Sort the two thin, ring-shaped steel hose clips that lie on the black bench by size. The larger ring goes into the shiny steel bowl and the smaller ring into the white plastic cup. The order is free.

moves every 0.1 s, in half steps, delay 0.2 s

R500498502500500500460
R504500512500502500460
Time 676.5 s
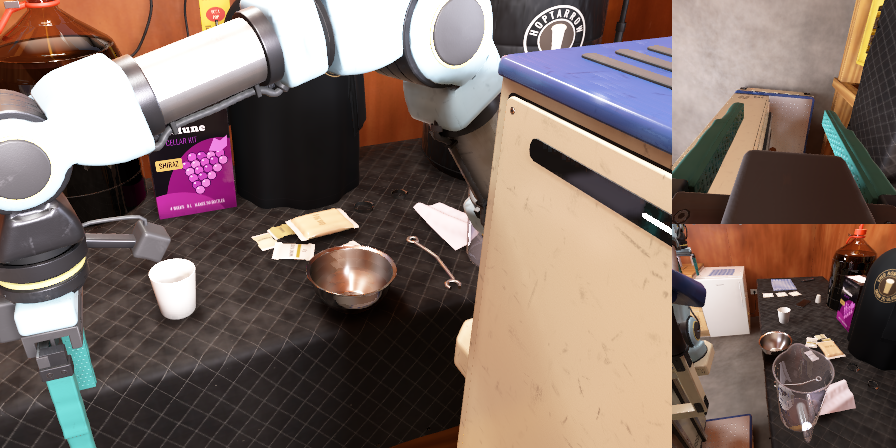C530 R443604347501600500466500594080e519529395

R509504525500506500460
R516508546500514500460
R523514568500522500465
R530518587500526500500
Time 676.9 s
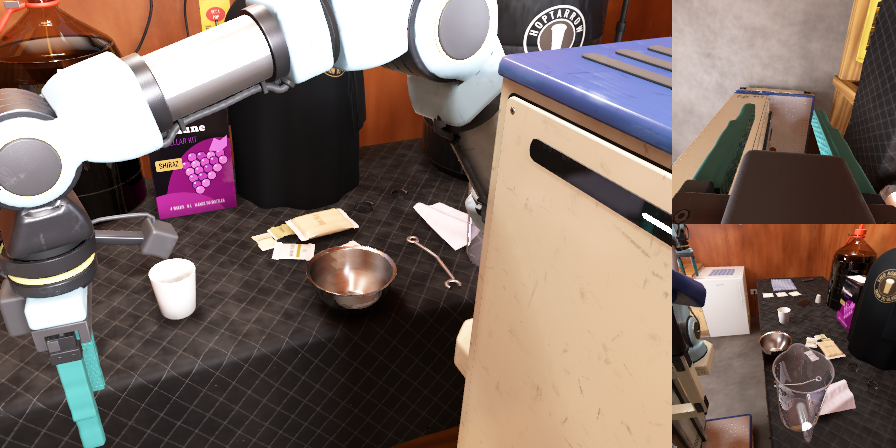C530 R445605352501600500471500596049e522527397

R531520597500528500500
R532520603500528500500
R534520602500528500500
R536520604500528500500
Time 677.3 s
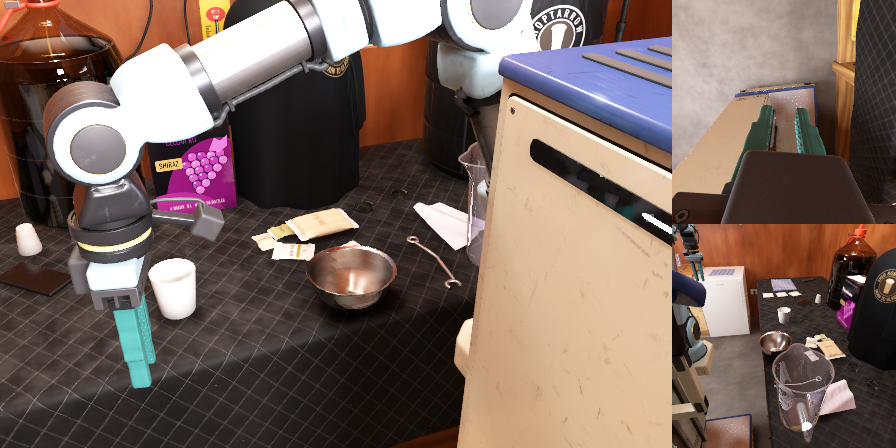C530 R452610372501600500492500600023e532521405

R534522604500528500500
R534522604500528500500
R534520602502528500500
R534520602502528500500
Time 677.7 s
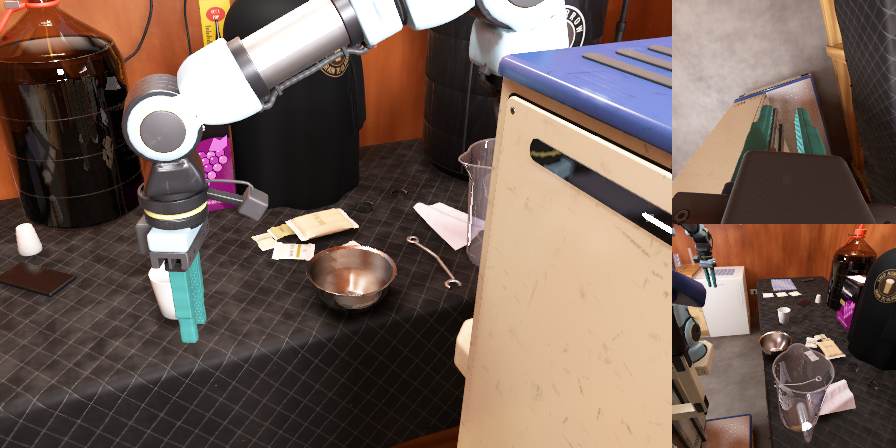C530 R459614395500600499513501599023e542518412

R534522602500528500500
R534522604500528498500
R534522604502528498500
R534520604502528500500
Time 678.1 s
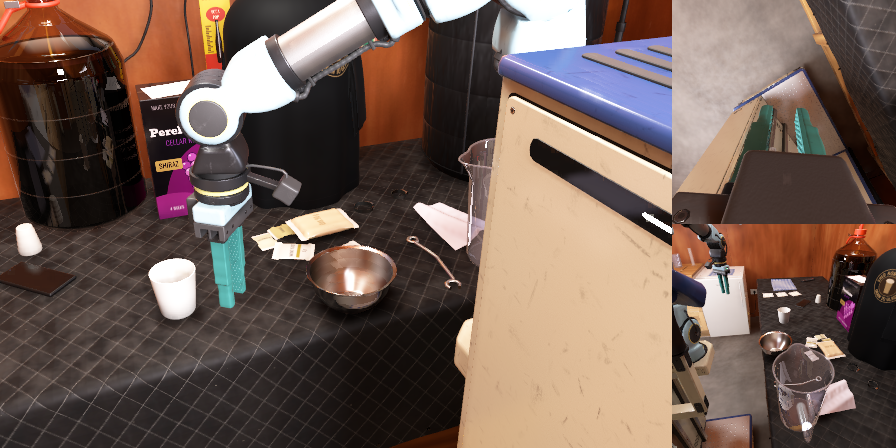C530 R466619417500600499534500594023e548517415

R534520602500528502500
R534522602500528500500
R534522602502528500500
R534522604502528500500
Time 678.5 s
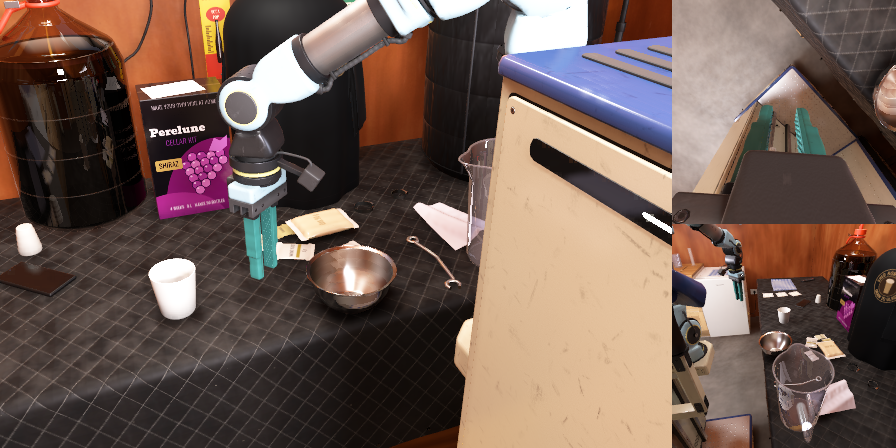C530 R474624440500600499553501585023e550517419

R534520604502528500500
R534520602500528500500
R534522602500528500500
R534522602502528500500
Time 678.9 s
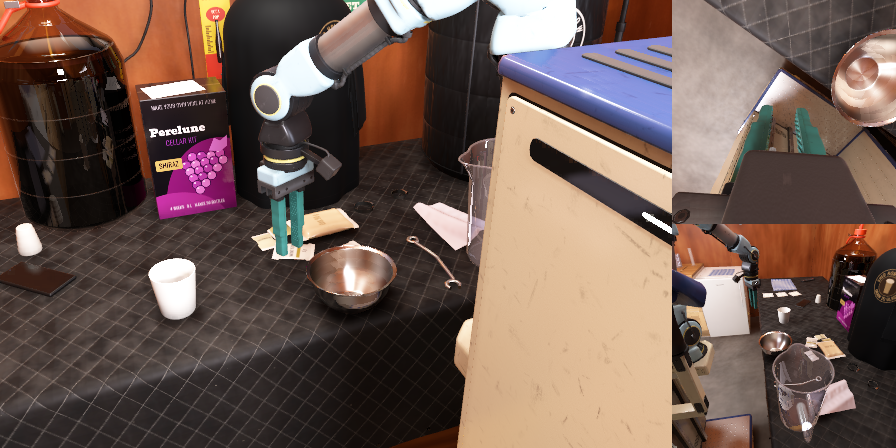C530 R481629463500600499570500571023e547517423

R532522603502528500500
R534520604502528500500
R534520604502528500500
R534520602502528500500
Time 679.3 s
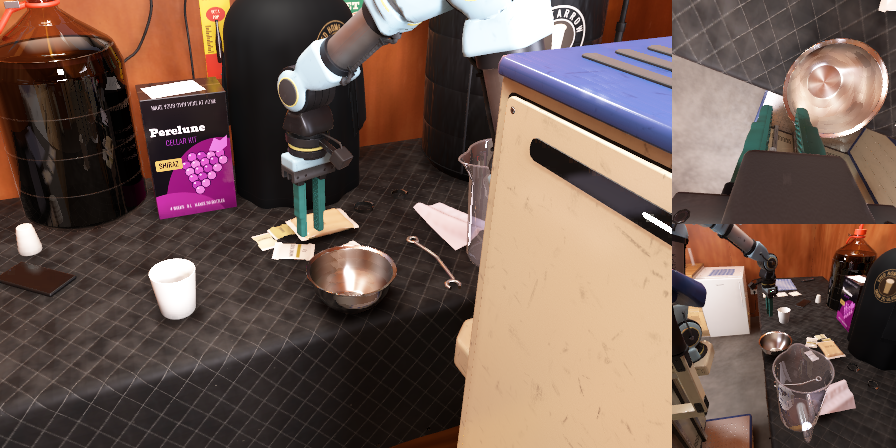C530 R489634485500600499584500555023e539520430

R534522602500528500500
R534522602500528500500
R534520602502528500500
R534520602502528500500
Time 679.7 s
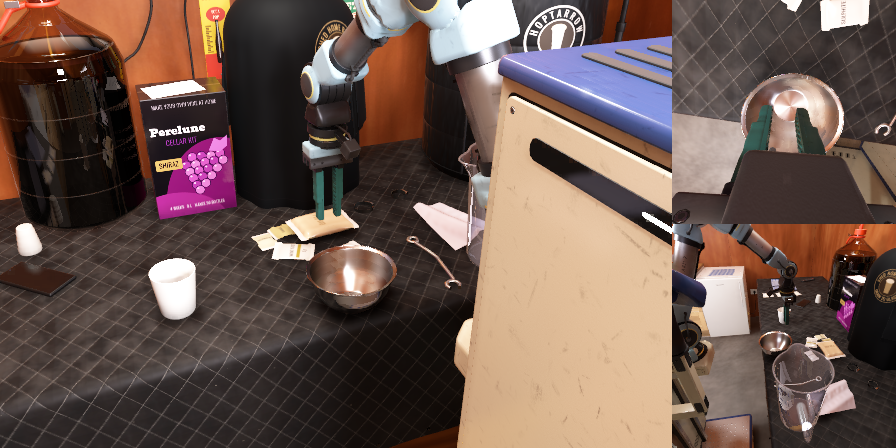C530 R496639508500600499593500536023e530525441

R534520604502528502500
R534522604502528502500
R534520602500528500500
R534520602500528500500
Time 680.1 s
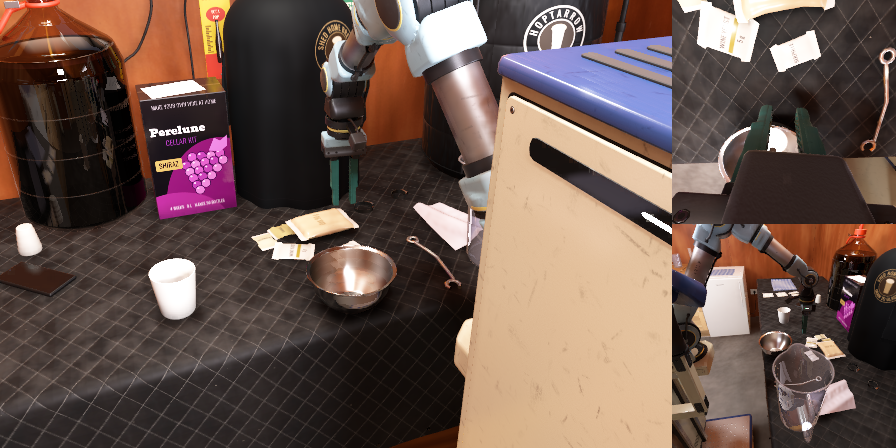C530 R504644531500600500599500515023e524533456

R534520602502528500500
R534520602502528502500
R534522602504528501500
R536522602508528503500
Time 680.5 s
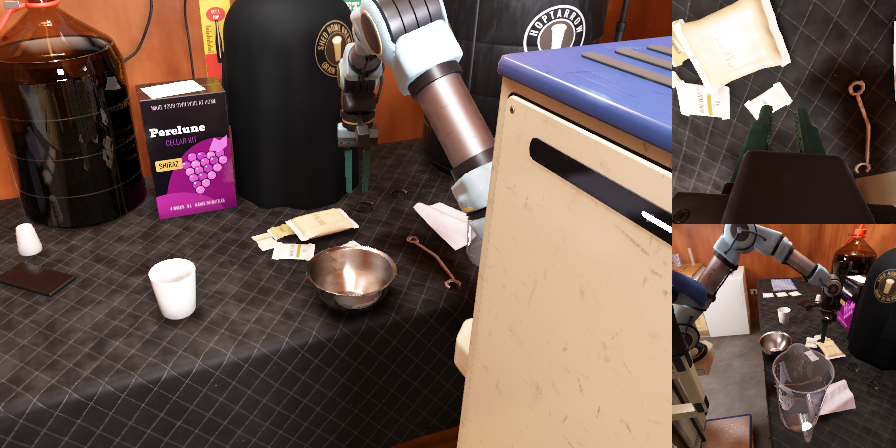C530 R511649553500600499600500494023e521545473

R533520600511528505500
R533518595513526506500
R527516585515526506500
R521510566515522504500
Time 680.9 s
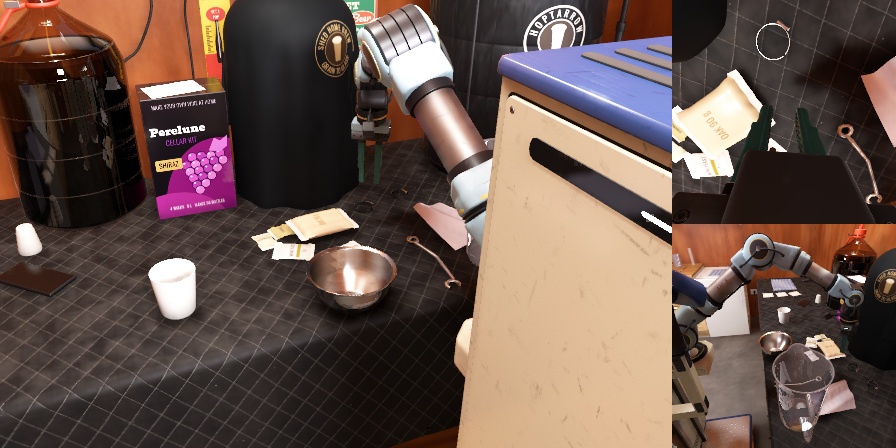C530 R518654575498600506596503473023e524557487

R514506543513514504500
R507502523508508503500
R503500510504502501500
hold
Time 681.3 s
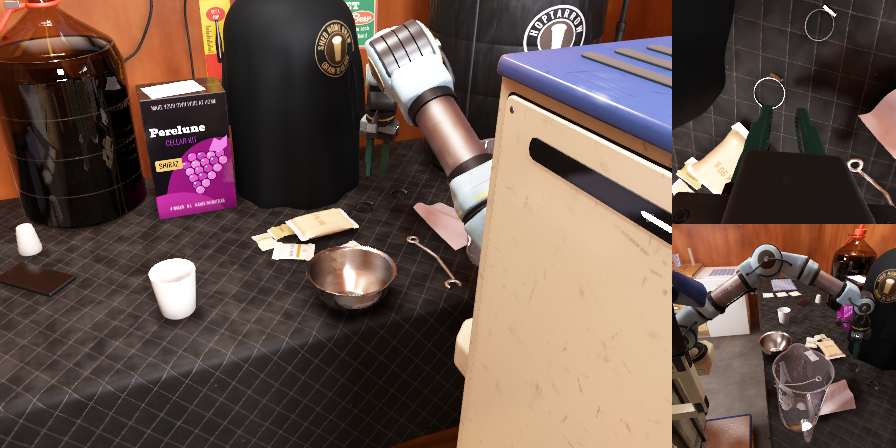C530 R522656586497599514592509462023e525562491

R502498498
hold
R498506498
R496520497496500499500
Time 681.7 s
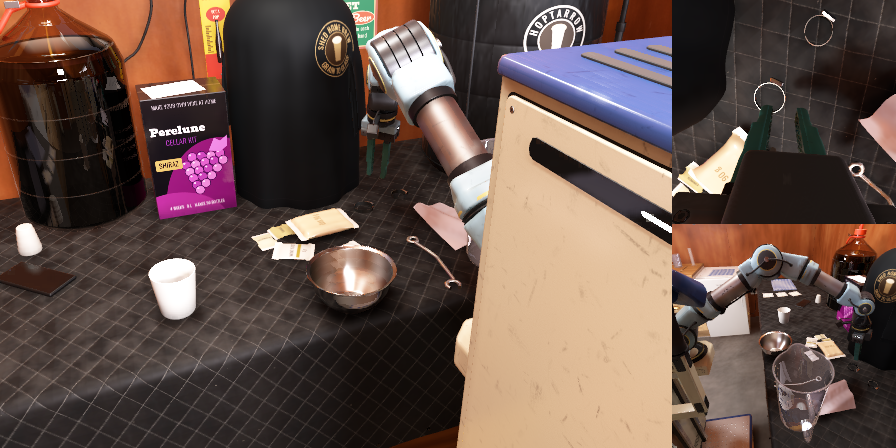C530 R522656586496599515592509462023e526562491

R495542495494500499500
R494562497496498499500
R492570497e484538516
R494570497498500500500
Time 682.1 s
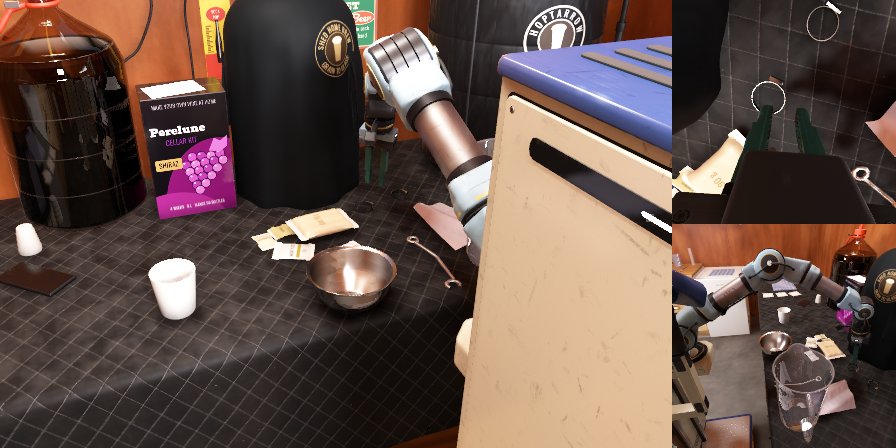C530 R521665585497599512593507463023e524567494

R498558498
R500540500500500500477
R500520498
R502508498
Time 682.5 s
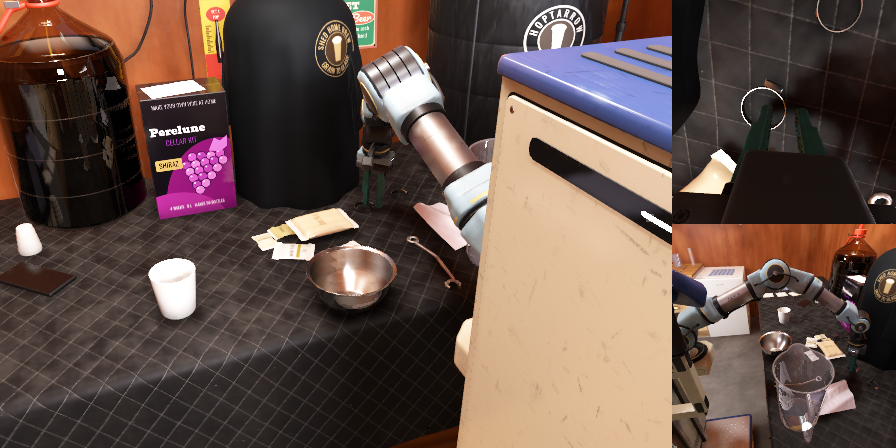C530 R520678585497599511593507463018e522574497

hold
hold
R500498498
R500486498
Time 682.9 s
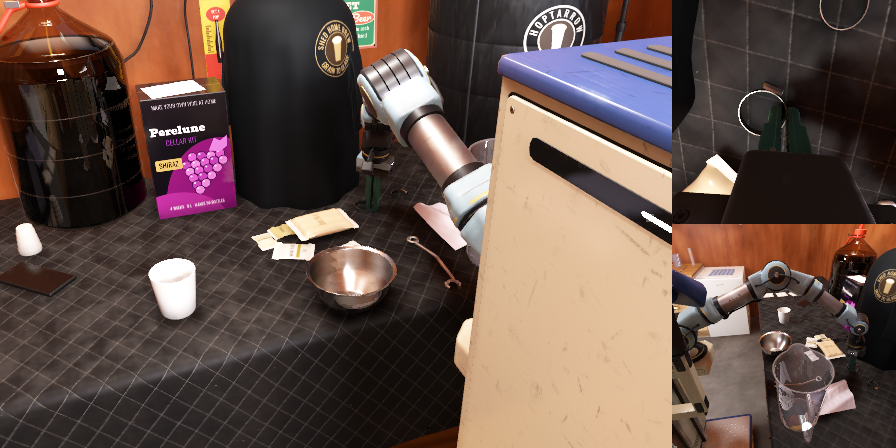C530 R520679585497599511593507463005e522574497

R499468496
R501444490498498498500
R500426482494496499500
R497418464490494497500
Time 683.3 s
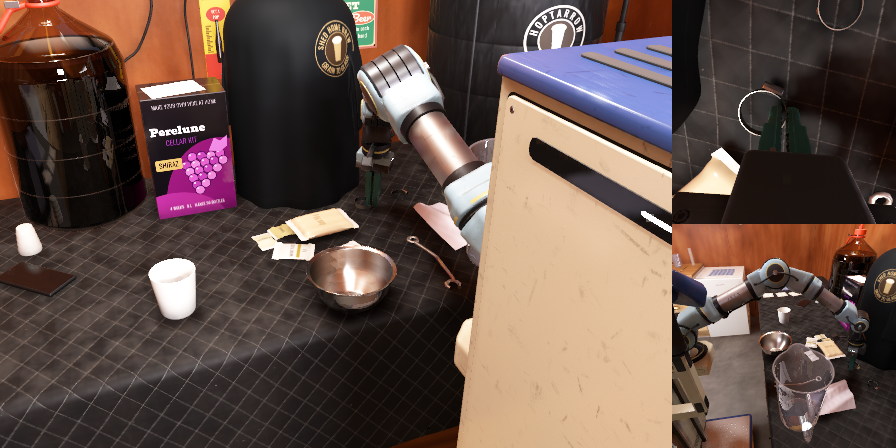C530 R519673584498599510593506463005e522571495

R497418444489490495500
R492430424489488495500
R492446412490486497500
R491462402492486499500
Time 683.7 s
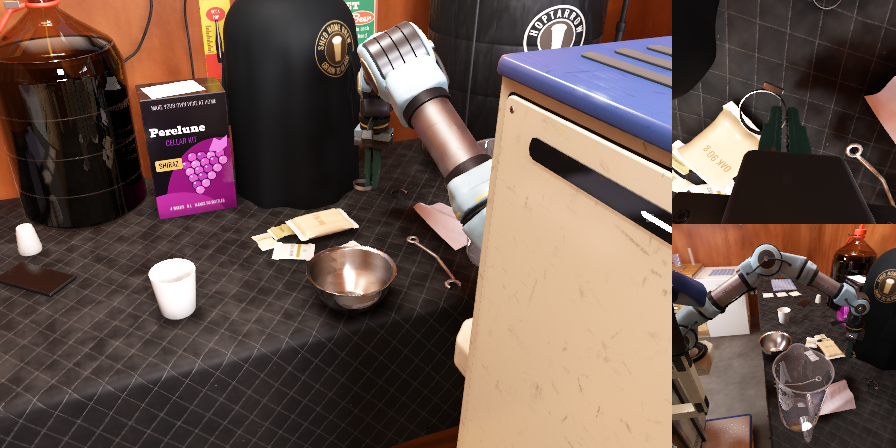C530 R518656573499600503595502469005e522558487

R490476396496486499500
R488488395498486498500
R490496394500486500500
R490502394500486500500e503450429
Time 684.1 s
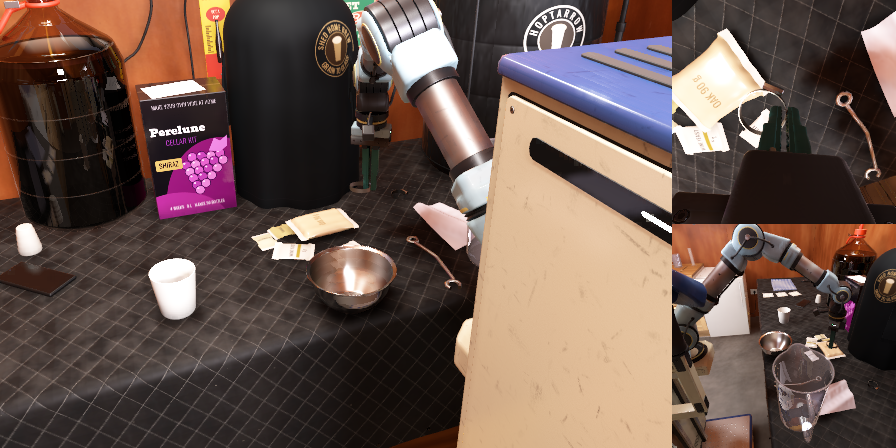C530 R516650551500600500598500480005e522544471

R490504394498486500500
R488504397498486500500
R490502396500486500500
R490504394500486498500
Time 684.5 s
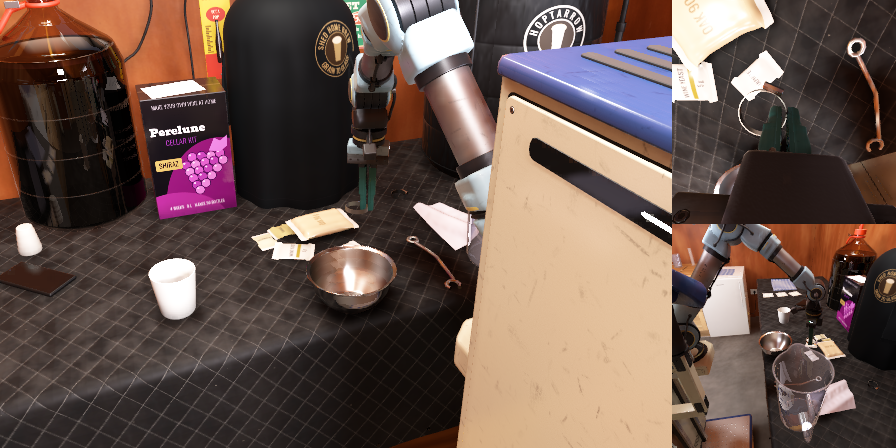C530 R513651529499600500600501490005e524533456

R490504394498486498500
R488504397498486500500
R491502398500486500500
R492502408500486500500
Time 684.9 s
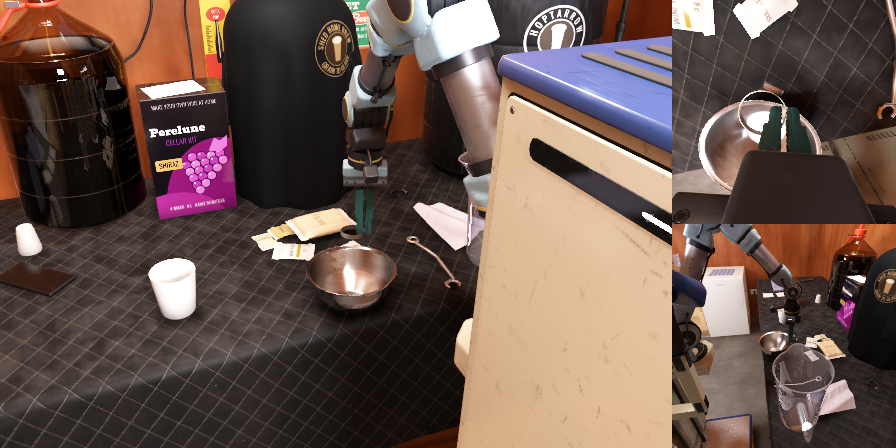C530 R511652506500600500600500501005e530526443

R492502424498488500500
R495502446498490500500
R498500466
R498500482
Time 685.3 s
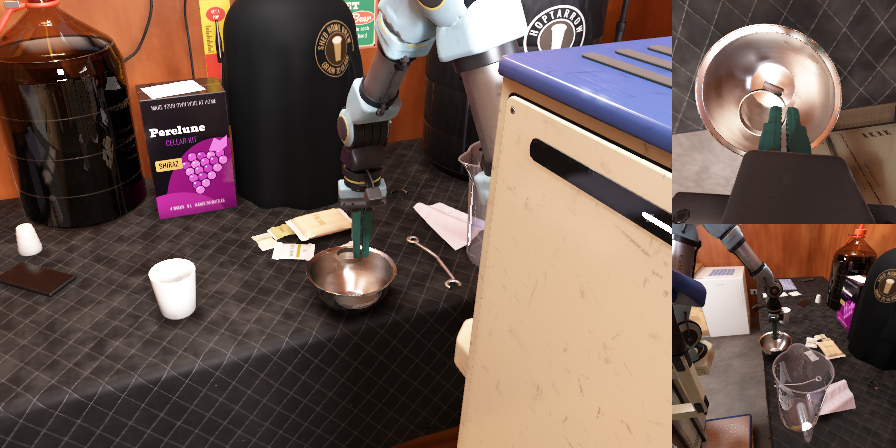C530 R509653489500600501599500511005e535522434

hold
R500498500500498500500
hold
R500502502
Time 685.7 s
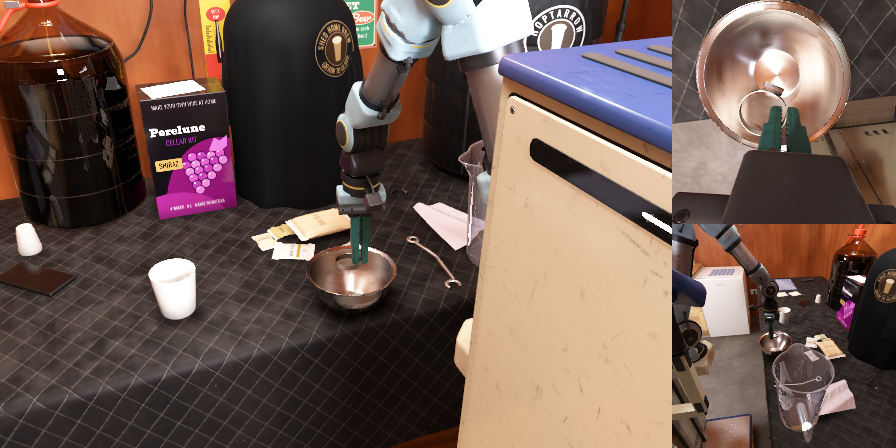C530 R509653487500600500599500512005e536521433

R501514504
R503528506
R503550510
R502566514
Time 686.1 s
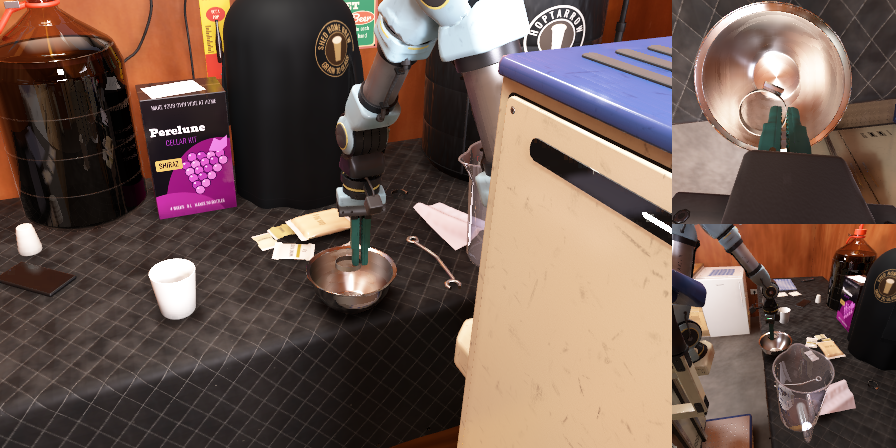C530 R509656488500600500599500512005e533522435

R501574510
R503568504
R502552502
R500532500
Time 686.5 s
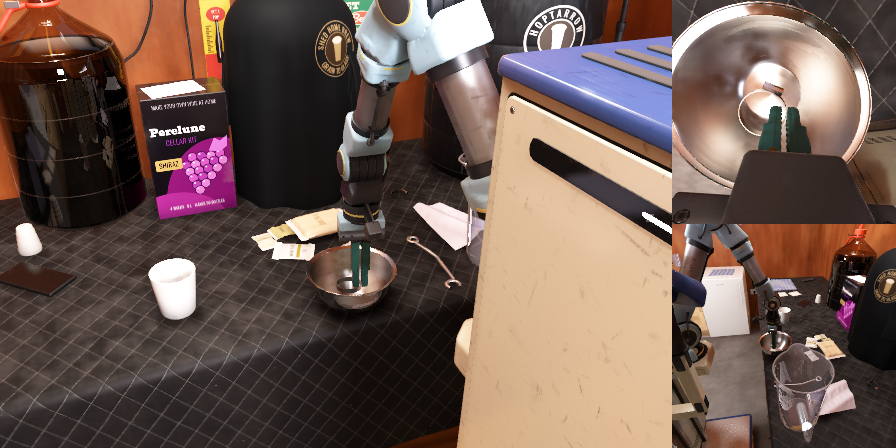C530 R509672489500600500599500512005e523529446

R500518500
R500508500500500500510
R500502500500500500505
hold
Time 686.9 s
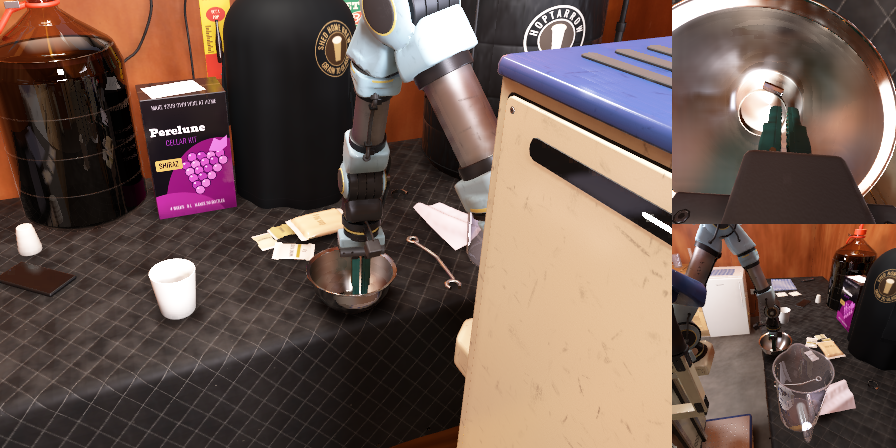C530 R509677490500600500599500512005e521532450

R498498500
hold
hold
hold
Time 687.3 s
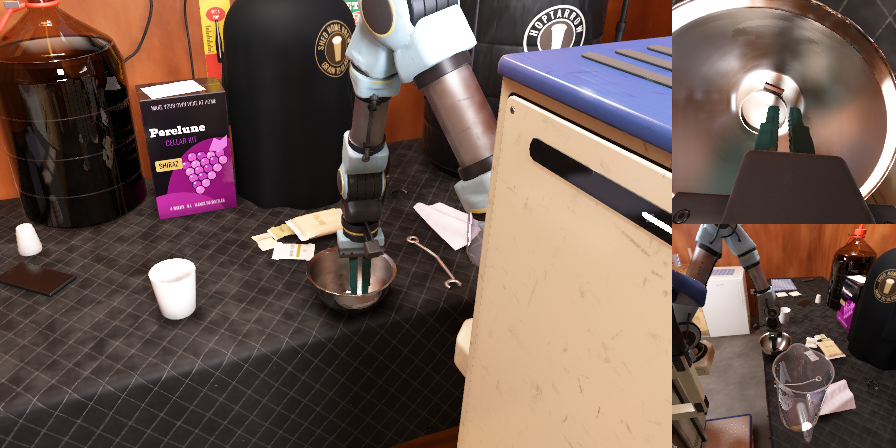C530 R509677490500600500599500512009e521532450

hold
hold
hold
R502484498
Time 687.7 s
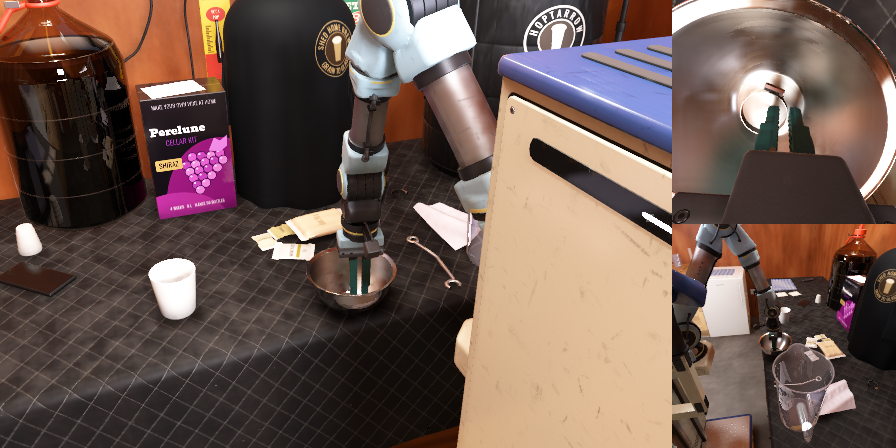C530 R509677490500600500599500512009e521532450

R502464498
R502442500
R503424504
R506414515500504500500
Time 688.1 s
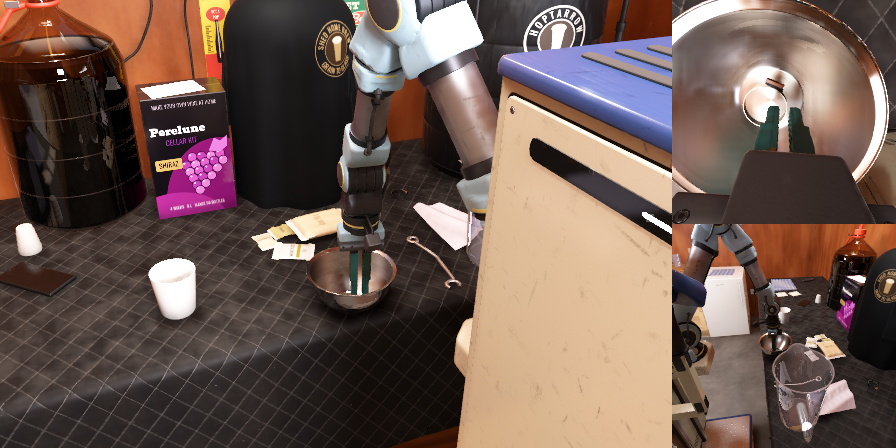C530 R509670490500600500599500512009e524528445

R510418531500506500514
R517436554500510500500
R522458574500514498500
R526480589498516498500
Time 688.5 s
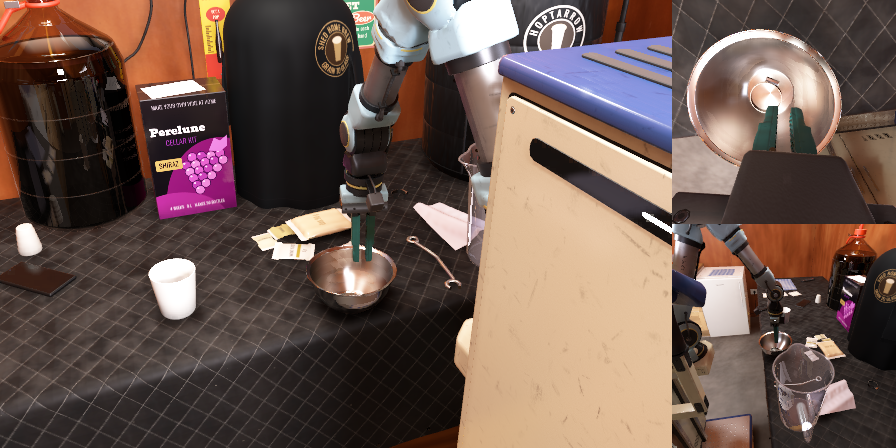C530 R511653497500600501600500507021e533523438

R529496599500516500500
R532506603500514500500
R530508603500514500500
R530508605502516500500
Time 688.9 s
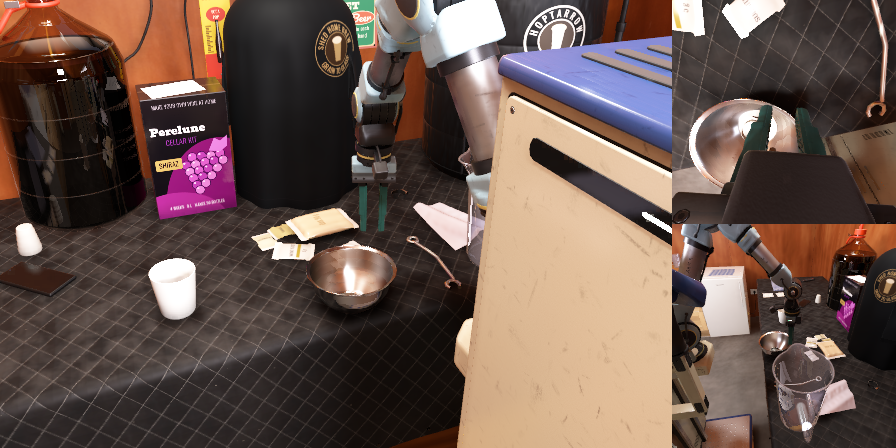C530 R517651517500600500600500496023e529528450

R530506603502516500500
R530506603502516502500
R532508603502514502500
R532508603500514500500
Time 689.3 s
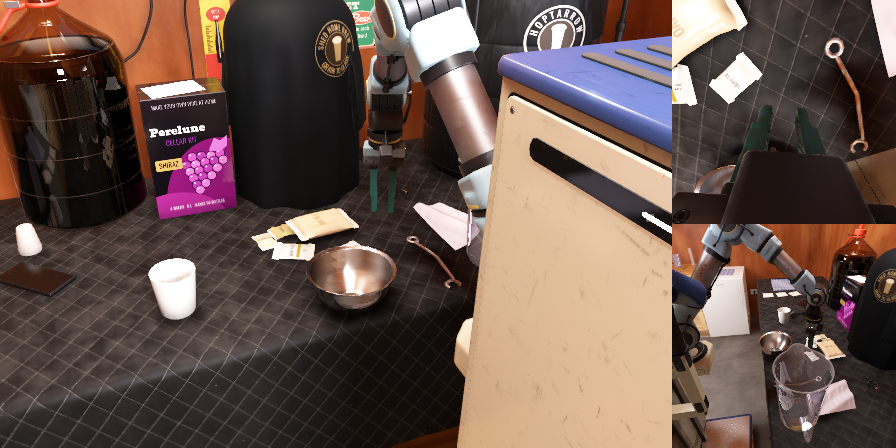C530 R524653540500600500599500484023e526538466

R530506603500516500500
R530506603502516500500
R532508603502516500500
R532508603502516500500
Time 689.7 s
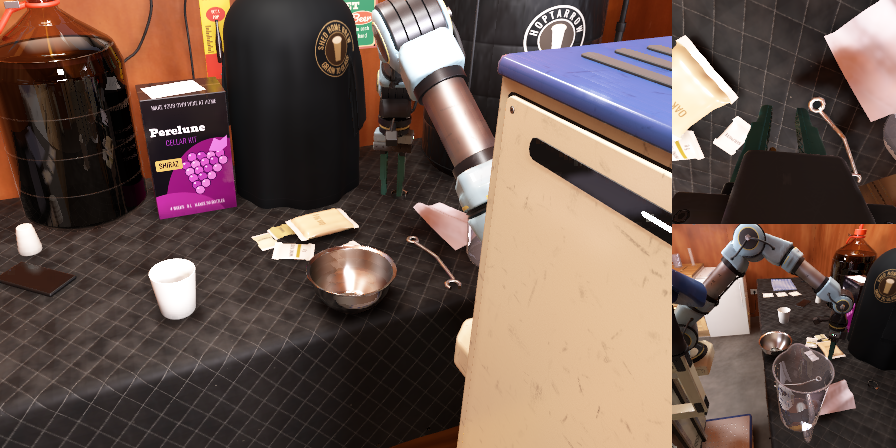C530 R530655563500600499596500473023e526550482

R532506603502514500500
R529506601504514501500
R529506601506516501500
R526506589510516503500
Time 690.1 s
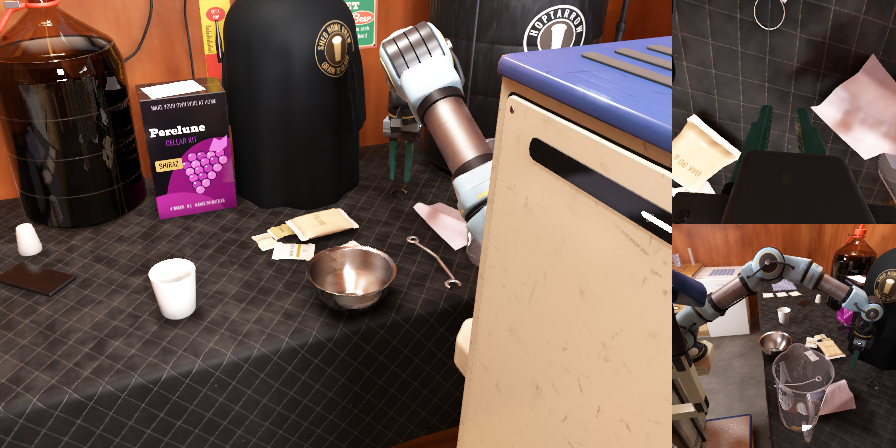C530 R537657585500600500592500462023e532568498

R522506576512514502500
R516500556514510502500
R511500537512506502500
R504498518508502503500
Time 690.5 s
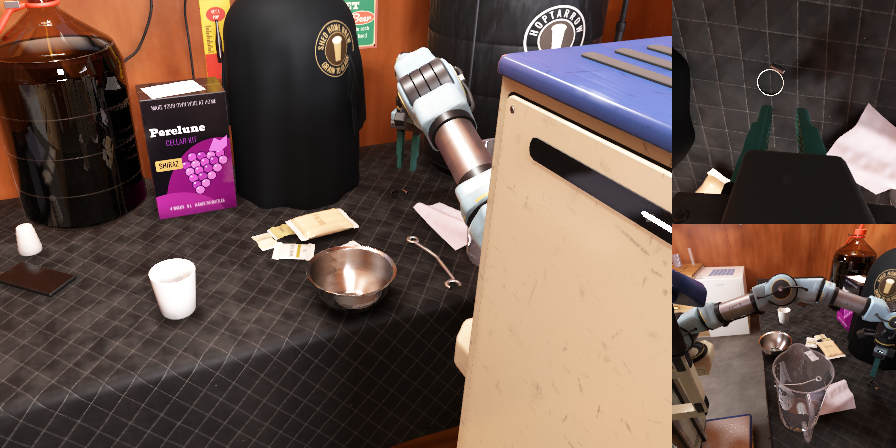C530 R542659602500600507588504452023e540582508

hold
R500496498502500500500
hold
hold
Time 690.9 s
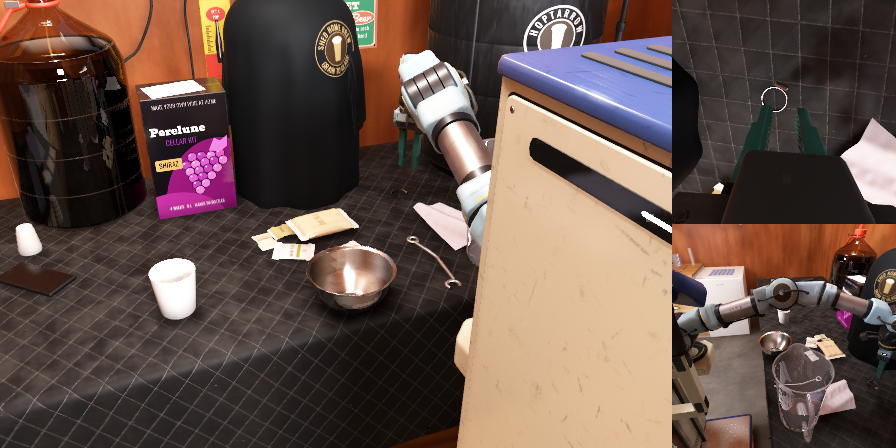C530 R543659604499599511587506452023e541582508

R502498500
hold
R500506498500502500500
R497518494498504500500
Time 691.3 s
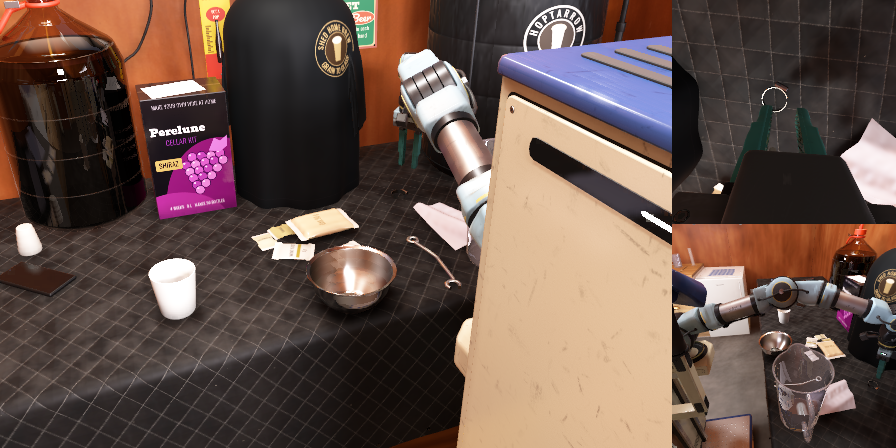C530 R543659604499599511587506452023e541582508

R497536492496510501500
R495552491494514501500
R495562491494514501500
R495562493496510501500
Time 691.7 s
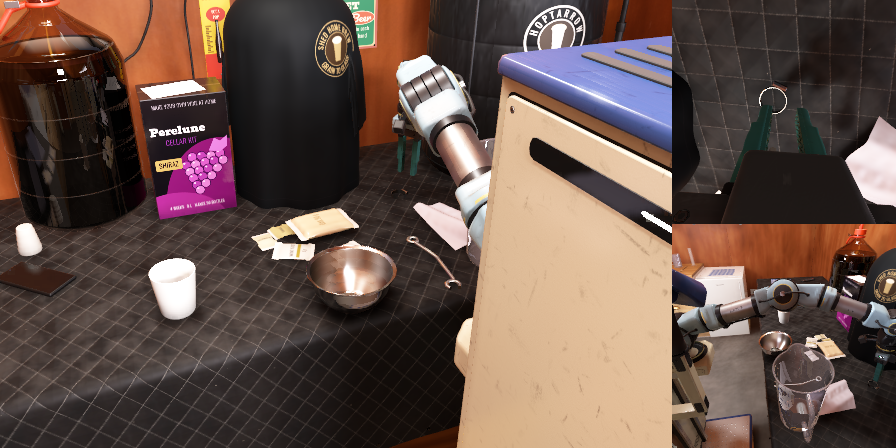C530 R542666603499600508584505446023e540586509

R497552494498506500500
R499536496
R500520498500500500477
R500510500
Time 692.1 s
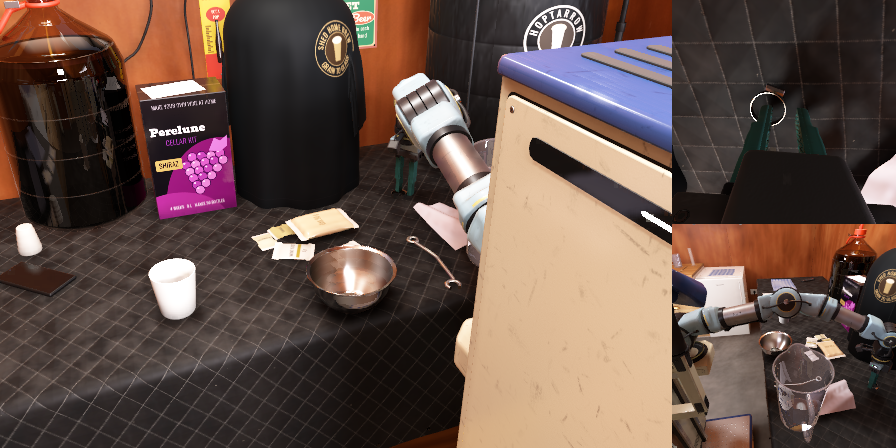C530 R541678602500600506581504441023e539592510

hold
hold
hold
hold
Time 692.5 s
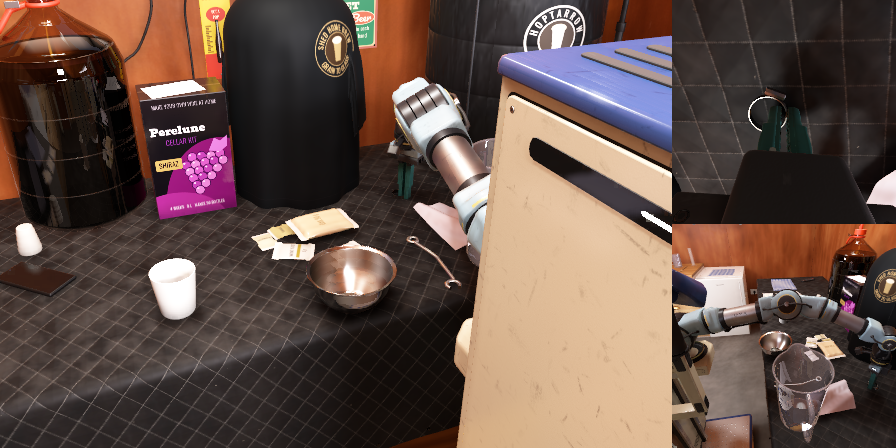C530 R541679602500600506581504441005e539593511

hold
hold
hold
R502496498
